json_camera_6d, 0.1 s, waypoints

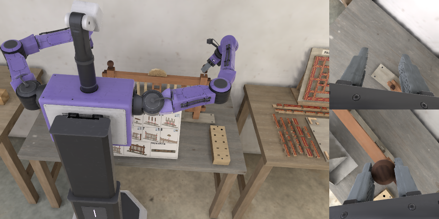R 232 -237 1509, -46 44 77, 52 -56 64, 35. L -472 -325 1549, -28 33 90, 88 -29 38, 52. Base. Camera 1276, 7 -72 -69
{"right": {"position": [0.232, -0.237, 1.509], "rotation": [-0.717, -0.697, -0.027, 0.524, -0.564, 0.638], "gripper": 0.035}, "left": {"position": [-0.472, -0.325, 1.549], "rotation": [-0.385, -0.899, 0.209, 0.878, -0.287, 0.383], "gripper": 0.052}, "base": [0.000, 0.000, 0.000]}

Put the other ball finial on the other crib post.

{"right": {"position": [0.233, -0.234, 1.511], "rotation": [-0.716, -0.698, -0.023, 0.530, -0.564, 0.634], "gripper": 0.000}, "left": {"position": [-0.472, -0.325, 1.549], "rotation": [-0.381, -0.900, 0.212, 0.882, -0.285, 0.375], "gripper": 0.052}, "base": [0.000, 0.000, 0.000]}
